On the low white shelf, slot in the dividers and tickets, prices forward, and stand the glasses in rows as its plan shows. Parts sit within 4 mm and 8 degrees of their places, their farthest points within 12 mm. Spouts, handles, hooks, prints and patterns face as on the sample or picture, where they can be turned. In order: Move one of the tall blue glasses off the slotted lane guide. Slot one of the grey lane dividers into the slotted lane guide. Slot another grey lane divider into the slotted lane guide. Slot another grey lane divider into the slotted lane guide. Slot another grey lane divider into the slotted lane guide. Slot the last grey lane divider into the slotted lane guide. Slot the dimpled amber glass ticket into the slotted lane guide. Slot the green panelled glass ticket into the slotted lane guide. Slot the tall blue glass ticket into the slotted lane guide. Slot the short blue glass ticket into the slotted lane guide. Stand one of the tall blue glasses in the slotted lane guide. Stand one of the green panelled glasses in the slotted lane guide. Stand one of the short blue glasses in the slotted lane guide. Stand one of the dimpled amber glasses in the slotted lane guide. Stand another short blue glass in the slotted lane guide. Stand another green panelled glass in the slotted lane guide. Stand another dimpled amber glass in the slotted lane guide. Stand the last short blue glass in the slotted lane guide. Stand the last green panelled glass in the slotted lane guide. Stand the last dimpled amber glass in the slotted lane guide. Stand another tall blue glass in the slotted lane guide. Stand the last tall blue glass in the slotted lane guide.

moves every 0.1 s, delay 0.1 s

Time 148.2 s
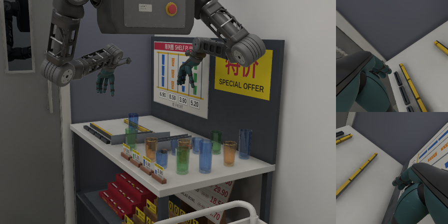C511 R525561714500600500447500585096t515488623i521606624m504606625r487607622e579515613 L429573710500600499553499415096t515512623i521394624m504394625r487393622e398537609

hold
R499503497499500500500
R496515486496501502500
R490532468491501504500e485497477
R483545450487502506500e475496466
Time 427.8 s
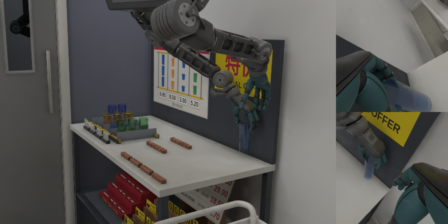C511 R577563580476597503566514574096t515488623i521606624m504606625r487607622e507492503 L584595634516597517429500570045t515485624i524425625m507425625r490458556e492500676

L481482514500492500500
L468480522500487500500
L458482530500483500500
L454485534500481500500
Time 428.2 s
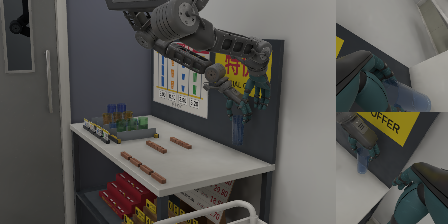C511 R577563580476597503566514574096t515488623i521606624m504606625r487607622e507492503 L575589641514597518420500560045t515485624i524425625m507425625r490457556e481502683

L454488534500480499500
L453491534500480500500
L452493534500480500500
L453494535501480500500
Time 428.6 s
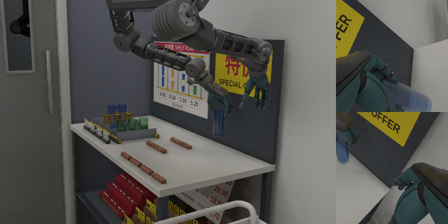C511 R577563580476597503566514574096t515488623i521606624m504606625r487607622e507492503 L556584654508597521407500536045t515485624i524425625m507425625r490457556e455506688

L452495534501480500500e448493501
L453495534500481500500
L453494535500481500500
L453494535500480500500
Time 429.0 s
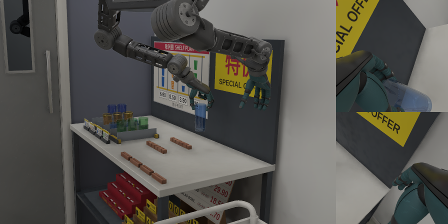C511 R577563580476597503566514574096t515488623i521606624m504606625r487607622e507492503 L537582668503597523400501510045t515485624i524425625m507425625r490457556e434504688

L453494534500480500500
L453494535501480500500
L452494535501480500500
L452495535500480500500e468475502
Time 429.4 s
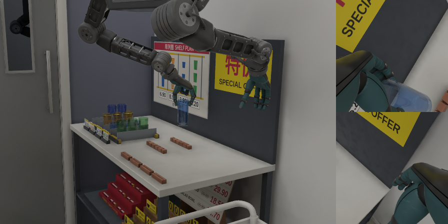C511 R577563580476597503566514574096t515488623i521606624m504606625r487607622e507492503 L518579681497597523402501482045t515485624i524425625m507425625r490457556e416498687

L453495535500480500500
L453494536500481501500
L453494534500481501500
L452494535500480500500
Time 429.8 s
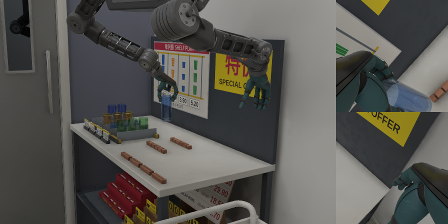C511 R577563580476597503566514574096t515488623i521606624m504606625r487607622e507492503 L498577695490597521410500456045t515485624i524425625m507425625r490457556e403487687

L453494535500480500500
L452494535500480500500
L453494536500480500500
L452494535500480500500
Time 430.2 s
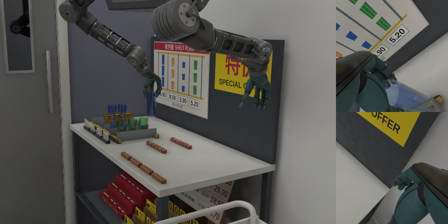C511 R577563580476597503566514574096t515488623i521606624m504606625r487607622e507492503 L479575709485597517426500433045t515485624i524425625m507425625r490457556e395475688

L452494536500480501500
L452494536500480501500
L452494535500480500500
L452494536501480500500t502482497
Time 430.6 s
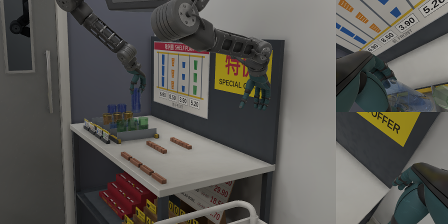C511 R577563580476597503566514574096t515488623i521606624m504606625r487607622e507492503 L460572723480597512447500415045t515485624i524425625m507425625r490457556e391462690

L452494535500480500500
L453493536500480500500
L453493536500480500500
L452494536500480501500
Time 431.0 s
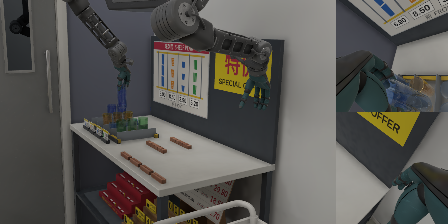C511 R577563580476597503566514574096t515488623i521606624m504606625r487607622e507492503 L440570737478597507472500404045t516485624i524425625m507425625r490457556e390452692

L452497535500481501500
L452500535500481501500
L457507531500482500500
L465515526501485500500
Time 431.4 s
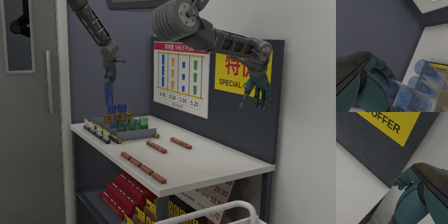C511 R577563580476597503566514574096t515488623i521606624m504606625r487607622e507492503 L421569750477597500499500400045t516485624i524425625m507425625r490457556e391448692

L476527518501490500500
L486538510500494500500
L494547504e509548494
L499553501e514552493
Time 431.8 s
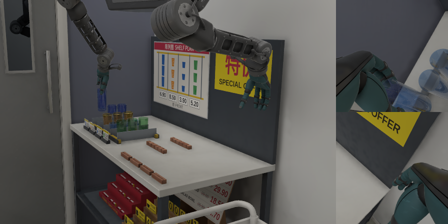C511 R577563580476597503566514574096t515488623i521606624m504606625r487607622e507492503 L412581757478597497512500401045t516485624i524425625m507425625r490457556e391459691

L501548500
L501538499
L500522500
hold
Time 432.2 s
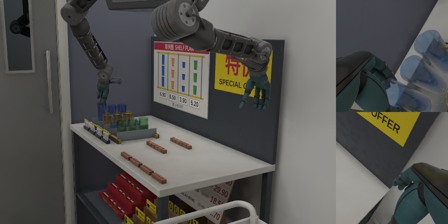C511 R577563580476597503566514574096t515488623i521606624m504606625r487607622e507492503 L412598757477597497512500401045t516485624i524425625m507425625r490457556e397477688

L500502500
hold
hold
L501502500
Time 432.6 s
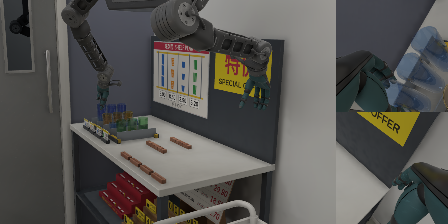C511 R577563580476597503566514574096t515488623i521606624m504606625r487607622e507492503 L412600757477597498512500401045t516485624i524425625m507425625r490457556e398480687

L501505501
L501506501
L500506500t501486498i499508499m499507499
Lt500495500i500503500m500502500
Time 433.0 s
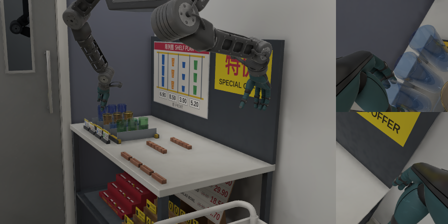C511 R577563580476597503566514574096t515488623i521606624m504606625r487607622e507492503 L412602757477597498512500401045t516485624i524425625m507425625r490457556e399482687

L500502500t500501500i500499500m500499500
Lt500503500i500497500m500497500
L500500500t500505500i500495500m500495500
Lt500507500i500491500m500491500r500501504
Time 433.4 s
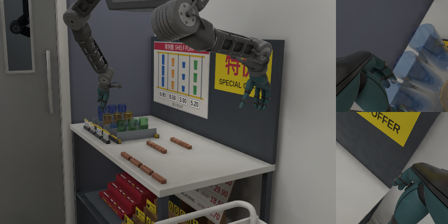C511 R577563580476597503566514574096t515488623i521606624m504606625r487607622e507492503 L412603757477597498512500401050t515488625i524422626m506422626r490457556e399482687

Lt500504500i500493500m500493500r500501505
Lt500501500r500501505
Lr500501505
Lr500501505
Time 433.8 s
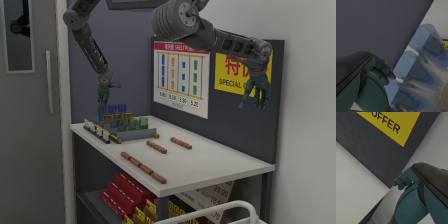C511 R577563580476597503566514574096t515488623i521606624m504606625r487607622e507492503 L412602757477597498512500401062t515492625i524415626m506415626r490459562e399482687

hold
hold
L500490500
L500478500
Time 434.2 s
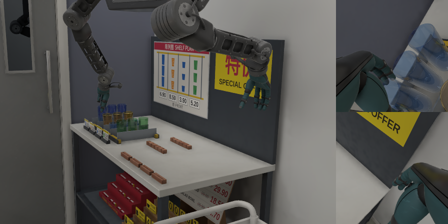C511 R577563580476597503566514574096t515488623i521606624m504606625r487607622e507492503 L412602757477597498512500401062t515492625i524415626m506415625r490460566e399482687

L499463501501500497500
L498457500501500493500t500506500i499494500m500493500
L498461500500500492500
L499471500500500493500i500495500
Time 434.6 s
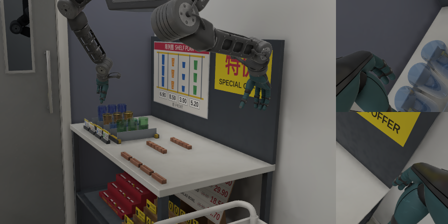C511 R577563580476597503566514574096t515488623i521606624m504606625r487607622e507492503 L412588757483598499512501401068t515495625i524411626m506411626r490460566e393470689

L501485499500500495500
Lt500501500
hold
hold
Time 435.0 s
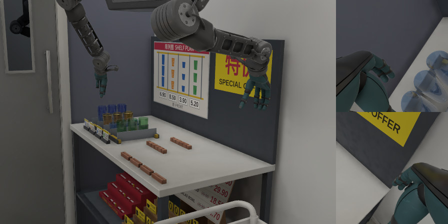C511 R577563580476597503566514574096t515488623i521606624m504606625r487607622e507492503 L412583757488599499512500401075t515498625i524408626m506408625r490459566e391460690

hold
hold
hold
hold
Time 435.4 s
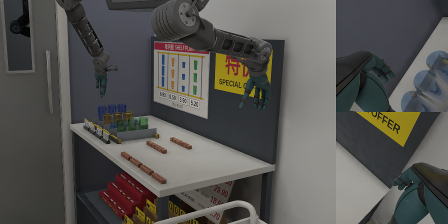C511 R577563580476597503566514574096t515488623i521606624m504606625r487607622e507492503 L412583757488599499512500401075t515498625i524408626m506408625r490460566e391461690

hold
hold
hold
hold
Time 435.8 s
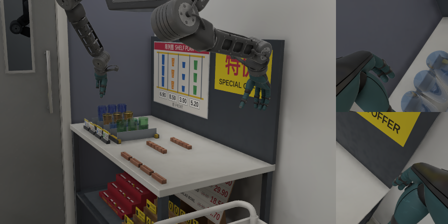C511 R577563580476597503566514574096t515488623i521606624m504606625r487607622e507492503 L412583757488599499512500401075t515498625i524408626m506408625r490459566e391461690

done
